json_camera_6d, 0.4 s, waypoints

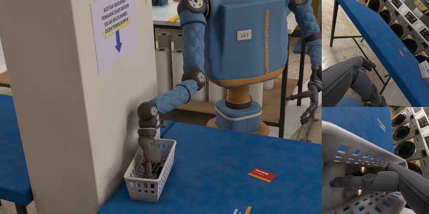R -56 237 1680, -37 84 40, 47 54 -70, 29, tips 101 -4 88, 25 42 64, 6 40 64, -20 130 110. L 576 6 2043, -89 45 -4, -39 -72 57, 96, tips 17 13 122, 29 -106 124, 6 -107 125, -18 -107 121. Camera 960, -6 -90 -43
{"right": {"position": [-0.056, 0.237, 1.680], "rotation": [0.802, 0.072, 0.593, 0.470, 0.536, -0.701], "gripper": 0.029, "thumb": [0.101, -0.004, 0.088], "index": [0.025, 0.042, 0.064], "middle": [0.006, 0.040, 0.064], "ring": [-0.020, 0.130, 0.110]}, "left": {"position": [0.576, 0.006, 2.043], "rotation": [-0.227, -0.527, -0.819, -0.395, -0.719, 0.572], "gripper": 0.096, "thumb": [0.017, 0.013, 0.122], "index": [0.029, -0.106, 0.124], "middle": [0.006, -0.107, 0.125], "ring": [-0.018, -0.107, 0.121]}}

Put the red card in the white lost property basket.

{"right": {"position": [-0.063, 0.127, 1.627], "rotation": [0.802, 0.071, 0.593, 0.470, 0.537, -0.700], "gripper": 0.029, "thumb": [0.102, -0.004, 0.088], "index": [0.024, 0.042, 0.064], "middle": [0.006, 0.040, 0.065], "ring": [-0.021, 0.130, 0.110]}, "left": {"position": [0.576, 0.006, 2.043], "rotation": [-0.227, -0.528, -0.818, -0.395, -0.718, 0.573], "gripper": 0.096, "thumb": [0.017, 0.013, 0.122], "index": [0.029, -0.106, 0.124], "middle": [0.006, -0.107, 0.125], "ring": [-0.018, -0.107, 0.121]}}
